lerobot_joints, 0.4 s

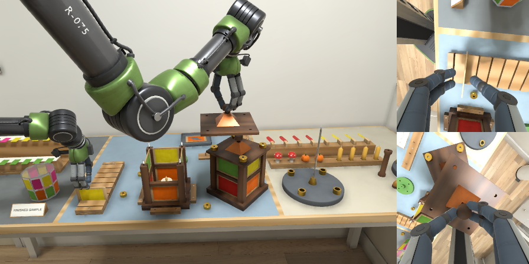R joints 5 22 97 39 -109 114, 585 -207 360, -1 -5 -100, -20 -98 6, 16, tips 0 -17 145, 12 16 146, -12 17 146. L joints -26 -25 104 -36 -67 -103, 305 169 96, -6 -4 -100, 76 65 -7, 26, tips 0 22 146, 12 -21 146, -12 -21 146. Torso joints 844. Base. Camera -34 -633 624, 69 60 -42, 64 -77 -4
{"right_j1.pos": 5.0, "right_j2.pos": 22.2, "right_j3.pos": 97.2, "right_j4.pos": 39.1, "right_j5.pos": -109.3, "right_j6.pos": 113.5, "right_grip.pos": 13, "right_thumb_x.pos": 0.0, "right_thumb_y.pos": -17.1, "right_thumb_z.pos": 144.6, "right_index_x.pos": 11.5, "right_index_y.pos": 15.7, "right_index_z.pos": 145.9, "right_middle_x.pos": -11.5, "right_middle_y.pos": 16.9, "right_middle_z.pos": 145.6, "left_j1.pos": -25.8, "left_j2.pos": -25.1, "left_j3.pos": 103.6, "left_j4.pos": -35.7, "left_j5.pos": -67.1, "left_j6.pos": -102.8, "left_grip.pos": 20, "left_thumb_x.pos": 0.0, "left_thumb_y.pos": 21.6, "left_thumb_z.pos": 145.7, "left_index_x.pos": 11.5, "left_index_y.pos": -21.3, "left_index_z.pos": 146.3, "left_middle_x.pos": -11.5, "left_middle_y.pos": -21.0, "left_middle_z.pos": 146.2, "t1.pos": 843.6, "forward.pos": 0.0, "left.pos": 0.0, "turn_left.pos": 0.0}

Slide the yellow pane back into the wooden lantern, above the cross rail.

{"right_j1.pos": 5.0, "right_j2.pos": 22.2, "right_j3.pos": 97.2, "right_j4.pos": 39.1, "right_j5.pos": -109.4, "right_j6.pos": 113.6, "right_grip.pos": 1, "right_thumb_x.pos": 0.0, "right_thumb_y.pos": 5.8, "right_thumb_z.pos": 133.6, "right_index_x.pos": 11.5, "right_index_y.pos": -4.0, "right_index_z.pos": 137.2, "right_middle_x.pos": -11.5, "right_middle_y.pos": -2.2, "right_middle_z.pos": 137.5, "left_j1.pos": -25.3, "left_j2.pos": -24.1, "left_j3.pos": 99.4, "left_j4.pos": -36.4, "left_j5.pos": -64.0, "left_j6.pos": -101.5, "left_grip.pos": 8, "left_thumb_x.pos": 0.0, "left_thumb_y.pos": 13.3, "left_thumb_z.pos": 145.7, "left_index_x.pos": 11.5, "left_index_y.pos": -13.6, "left_index_z.pos": 146.6, "left_middle_x.pos": -11.5, "left_middle_y.pos": -14.3, "left_middle_z.pos": 146.2, "t1.pos": 843.6, "forward.pos": 0.1, "left.pos": -0.1, "turn_left.pos": 0.0}
